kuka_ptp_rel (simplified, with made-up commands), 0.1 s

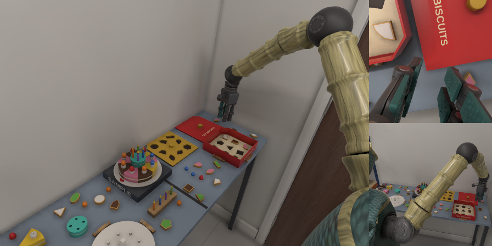R joints 140 28 -17 86 -12 -48 92, 736 -626 80, 0 0 -100, 91 -42 0, 33. Torso joints 509. Base. Camera 224 387 714, 51 -67 -53, -75 -65 10

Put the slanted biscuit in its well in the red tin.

PTP_REL {A1 -2.39, A2 0.03, A3 0.28, A4 -3.39, A5 1.44, A6 -1.23, A7 2.46}
